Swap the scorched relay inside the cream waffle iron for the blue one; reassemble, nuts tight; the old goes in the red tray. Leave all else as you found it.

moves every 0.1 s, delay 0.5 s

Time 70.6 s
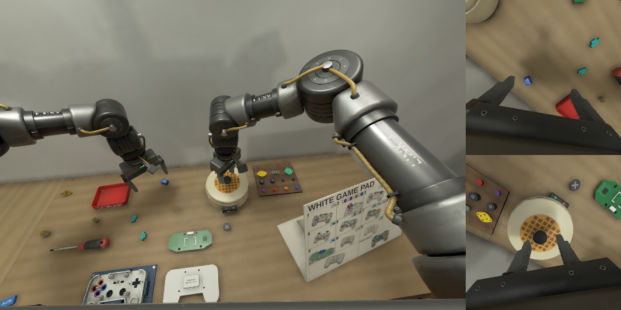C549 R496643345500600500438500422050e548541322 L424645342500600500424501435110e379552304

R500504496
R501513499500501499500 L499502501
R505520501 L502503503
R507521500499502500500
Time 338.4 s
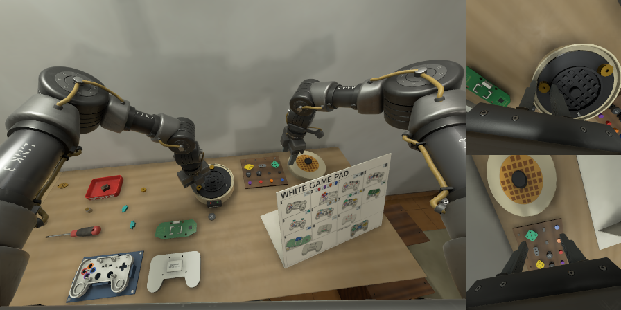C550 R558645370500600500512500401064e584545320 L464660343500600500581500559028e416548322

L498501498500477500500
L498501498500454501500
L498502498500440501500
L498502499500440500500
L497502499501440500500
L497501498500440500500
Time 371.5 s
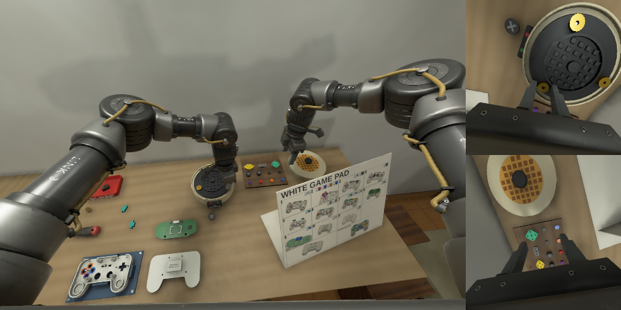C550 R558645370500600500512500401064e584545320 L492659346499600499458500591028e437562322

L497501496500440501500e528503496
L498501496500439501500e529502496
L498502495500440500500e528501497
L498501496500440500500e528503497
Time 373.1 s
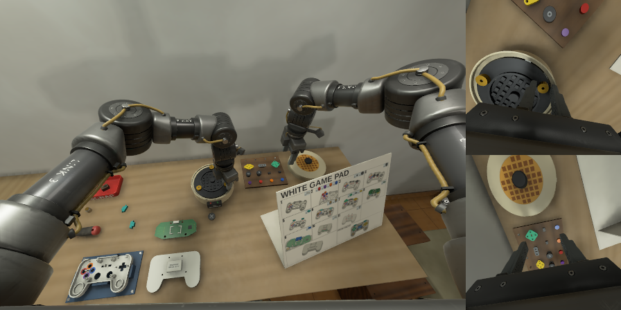C550 R558645370500600500512500401064e584544320 L492659346500600500560500420028e435565322

L498501495500503500500
L498501496500523500500e532490499
L498501496500545500500e535481500
L497501496500559500500
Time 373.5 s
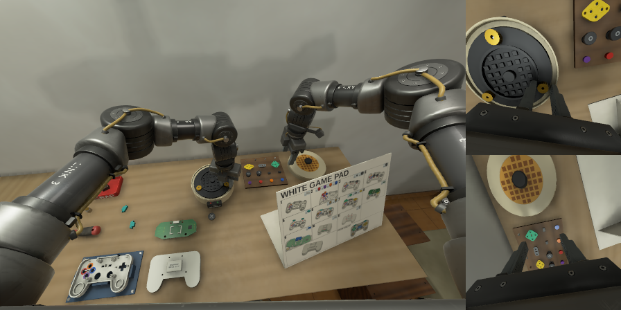C550 R558645370500600500512500401064e584545320 L492659346500600499596500472021e435568321

L497501496500561500500
L497501497500562501500
L497501497500561501500
L497501497500561501500
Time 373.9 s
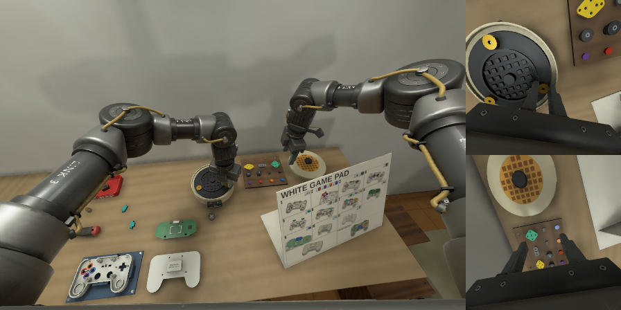C550 R558645370500600500512500401064e584545320 L492659346500600500589500455019e435567321

L497501498500561500500
L497501498500562500500e533496497
L497501498500561500500e528505497
L497501498500560500500e526507496
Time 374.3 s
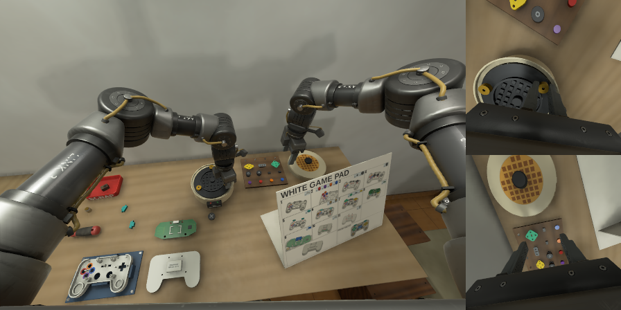C550 R558645370500600500512500401064e584544320 L492659346500600500527500404019e437559322

L497501498500561500500e527507497
L497501498500561500500e527507497
L497501498500560500500e526508497
L497501498500560500500e525508496
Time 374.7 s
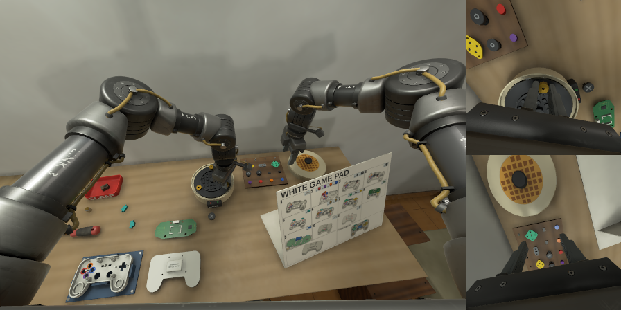C550 R558644370500600500512500401064e584544320 L492659346500600499446500416019e440553322

L497501498500561500500e527506497
L498501498500561500500e527506496
L498501498500561500500e527507497
L498501498500561500500e525509497
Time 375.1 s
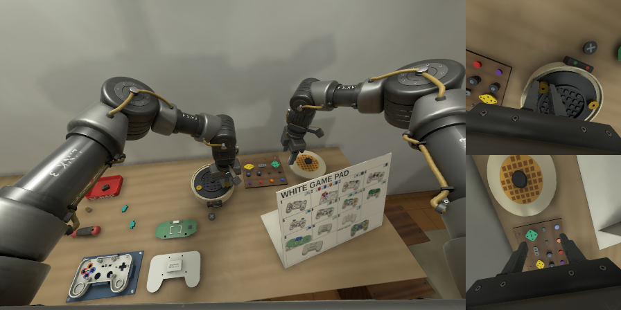C550 R558645370500600500512500401064e584545320 L492659346500600499401500484019e441553322

L498501498500561500500e524510497
L498501498499560500500e526508496
L498501498499561500500e526507496
L498501498499561500500e526508496
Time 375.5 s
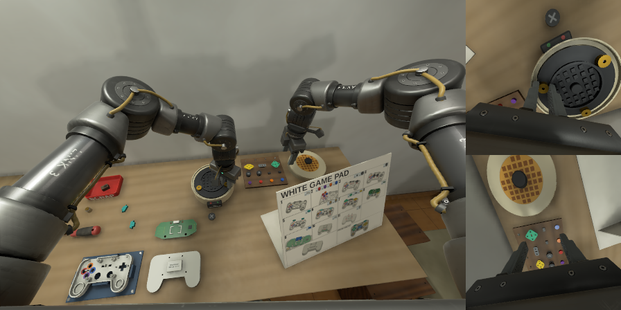C550 R558645370500600500512500401064e584544320 L492659346499600500422500562019e441553322

L498501498500561500500
L499501498499561500500
L498501497499557500510e532497496
L498501497500537500509
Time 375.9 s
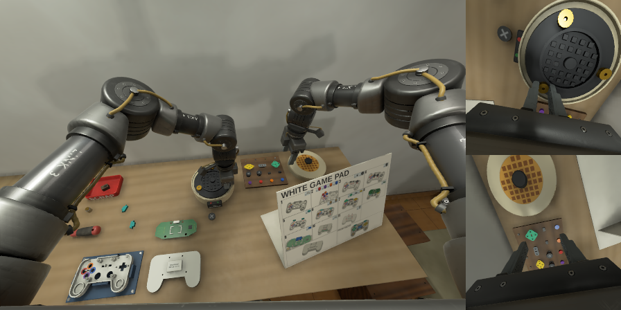C550 R558645370500600500512500401064e584545320 L492659346499600500494500600019e441554322

hold
hold
hold
hold
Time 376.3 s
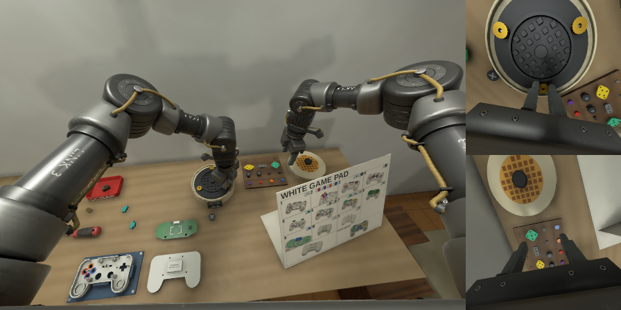C550 R558646370500600500512500401064e584545320 L492660346499600500570500571019e443552322

hold
hold
hold
L497501498500477500500
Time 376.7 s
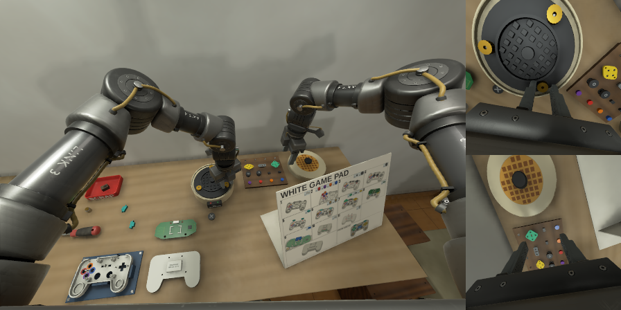C550 R558645370500600500512500401064e584545320 L492659346500600500584500554028e443549321

L497501497500454500500
L496502497500441501500
L496502497500440501500
L496502497500439500500
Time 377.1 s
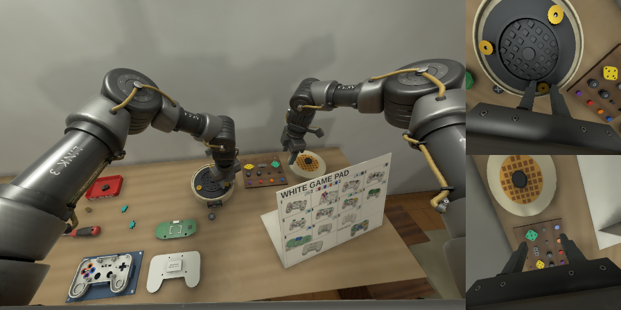C550 R558645370500600500512500401064e584545320 L492659346500600500584500554028e443549322

L496502497500439500500
L497502497500440501500
L498501497500440501500
L498501496500440501500
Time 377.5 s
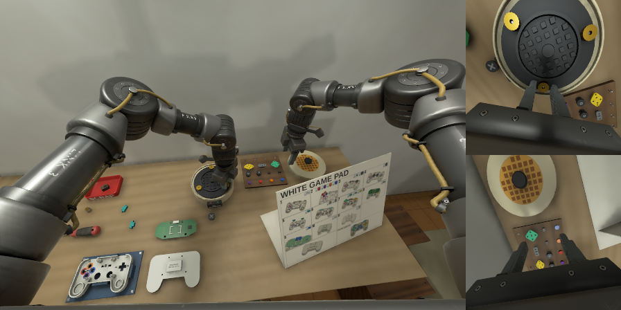C550 R558645370500600500512500401064e584545320 L492659346499600500539500592028e440553322

L497502496500440501500e525511495
L498502495500440500500e528503497
L498501496500440500500e528501497
L498501496500440501500e529502496
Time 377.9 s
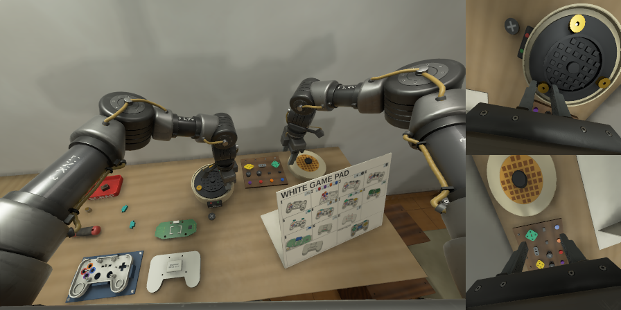C550 R558645370500600500512500401064e584545320 L492659346499600500458500591028e437561322

L497502496500440501500e531502497
L498501496500441501500e528502496
L498501496500440500500e527503497
L498502496500439500500e528501497
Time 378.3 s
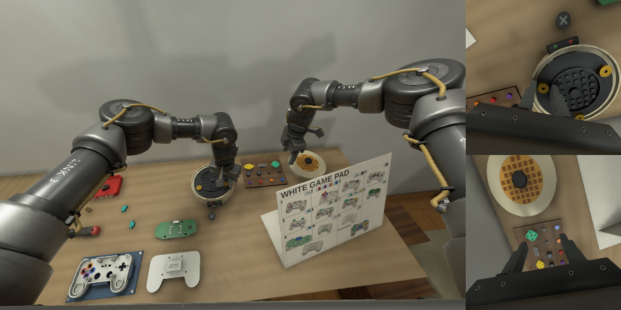C550 R558645370500600500512500401064e584545320 L492659346500600500404500530028e435565322

L497501496500440501500e530502497
L497501496500440501500e530502497
L497502496500440501500e528502496
L498501496500440500500e527503497
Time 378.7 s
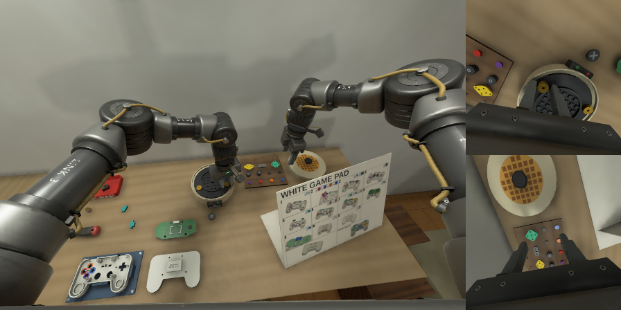C550 R558645370500600500512500401064e584544320 L492659346500600500414500450028e435565322

L498501496500440500500e530503498
L497501496500440500500e529501498
L498501497500440501500e530502496
L498502497500440500500e529503497
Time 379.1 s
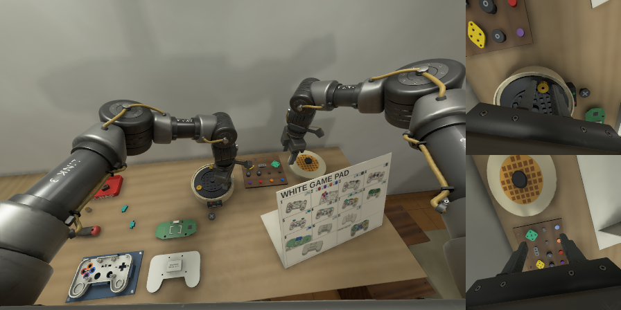C550 R558645370500600500512500401064e584545320 L492659346500600500480500402028e435565322

L498502496500443500472
L497501496500463500500
hold
L498502495499498500500
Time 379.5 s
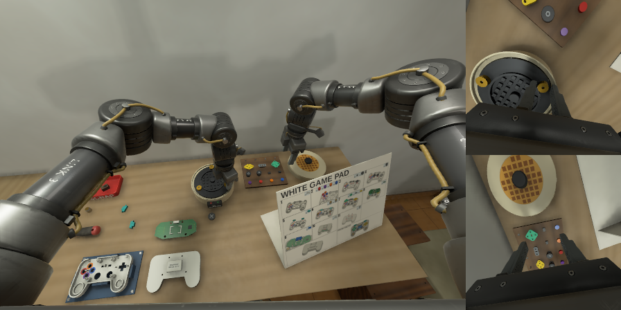C550 R558645370500600500512500401064e584544320 L492659346500600500558500419028e435565322

L498502496499504501500
L498502496499523500500e532493498
L497502496500545500500e532488499
L497502496500558500500e532486498
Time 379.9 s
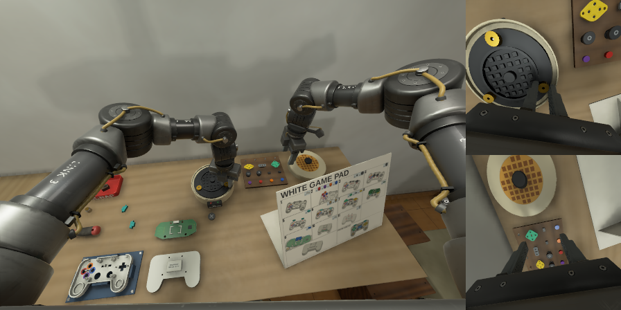C550 R558645370500600500512500401064e584545320 L492659346500600500595500470020e434567321

L497502496500561500500e534487498
L497502497500561501500
L497502497500562501500
L497502497500561501500
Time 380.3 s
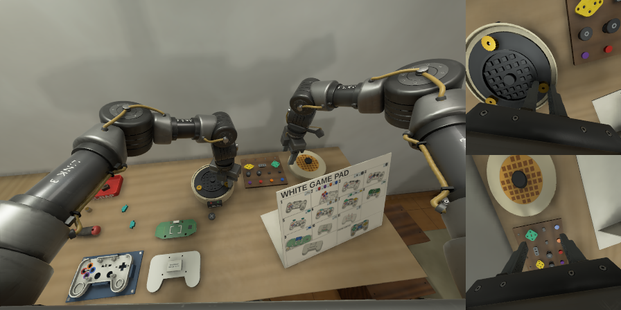C550 R558645370500600500512500401064e584545320 L492659347500600500589500454020e435566322

L497501497500561500500
L497501497500561500500e531497496
L497501497500560500500e529503497
L497501497500560501500e528508496
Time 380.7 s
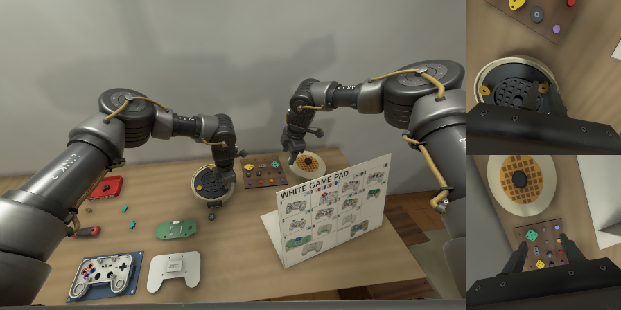C550 R558645370500600500512500401064e584545320 L492659346500600500526500403020e437559322

L497501497500560500500e526509497
L497501497500561500500e525510497
L497501497500560500500e526508497
L497501497500560500500e526507496
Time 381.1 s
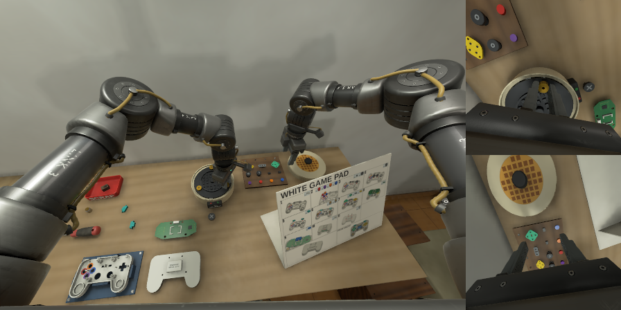C550 R558645370500600500512500401064e584545320 L492659346500600499445500417020e440553322

L497501497500560500500e526506496
L497501497500561500500e526507497
L497501497500561500500e526506496
L497501497500561500500e525507496
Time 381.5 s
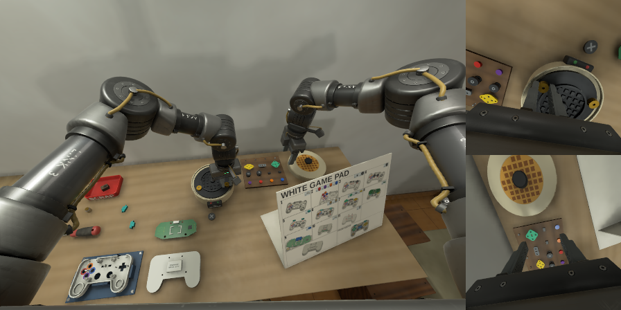C550 R558645370500600500512500401064e584545320 L492659346500600500401500485020e440554322

L497501497499560500500e526509497
L497501497499560500500e525509496
L497501497499561500500e526508496
L497501497500560500500e526506497
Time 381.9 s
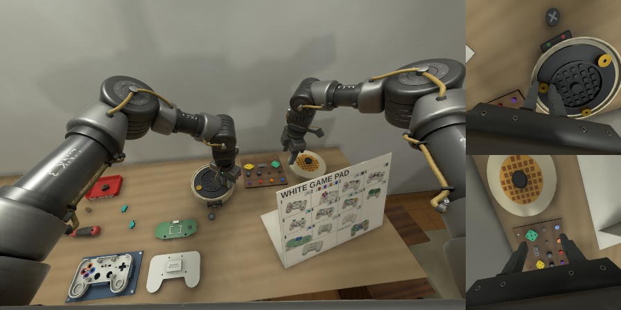C550 R558645370500600500512500401064e584545320 L492659346500600500422500563020e440553322

L497501497500561500500e526506497
L497501497500560500500
L497501497500557500510
L497501497500537501508
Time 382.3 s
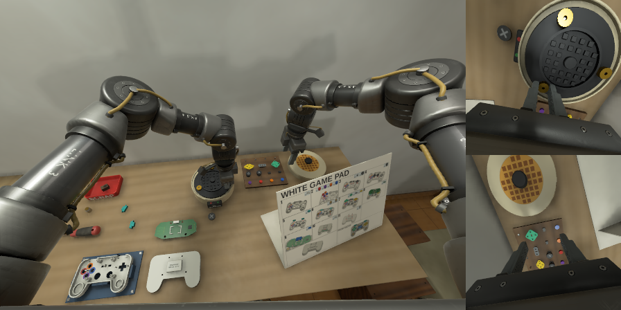C550 R558645370500600500512500401064e584545320 L492659346500600500493500600020e441553322

hold
L497501498
hold
hold
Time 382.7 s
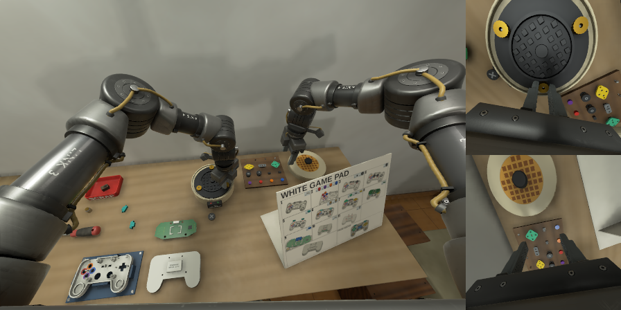C550 R558645370500600500512500401064e584545320 L492659346500600500569500572020e441552322

hold
hold
L497501498500500500500
hold
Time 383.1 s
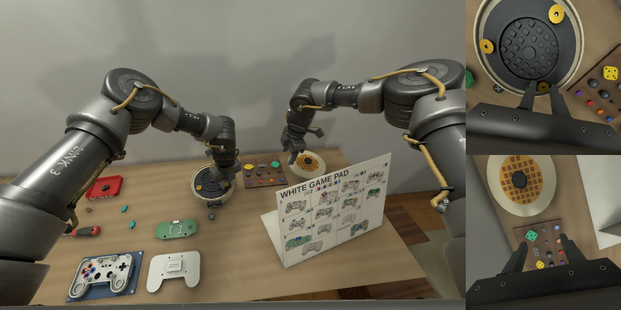C550 R558645370500600500512500401064e584545320 L492659346500600500584500555028e443549322

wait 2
L496502498500475501500
L496502498500450501500
L496502497500437500500
L496502497500436500500
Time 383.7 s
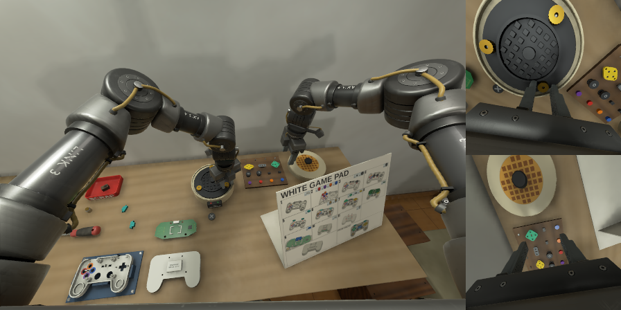C550 R558645370500600500512500401064e584545320 L492659346500600500584500555028e443549322

L497502496500435501500
L497502496500435501500
L498502496500436501500
L497502496500436501500
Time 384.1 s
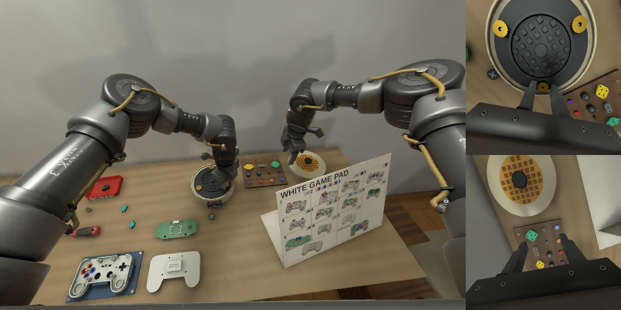C550 R558645370500600500512500401064e584545320 L492659346499600500553500584028e441552322

L497502496500436501500e524515495
L497501496500436500500e528506498
L498501496500435501500e529500496
L498501497500436501500e529502496
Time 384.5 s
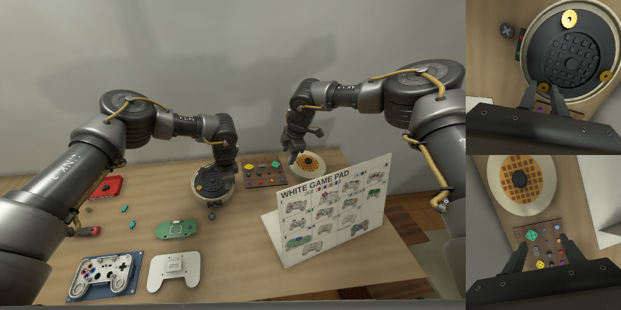C550 R558645370500600500512500401064e584545320 L492659346500600500468500595028e438560322

L498501496500435501500e530503497
L498502496500436501500e528503496
L498501496500436501500e528503496
L498501496500437501500e528503496
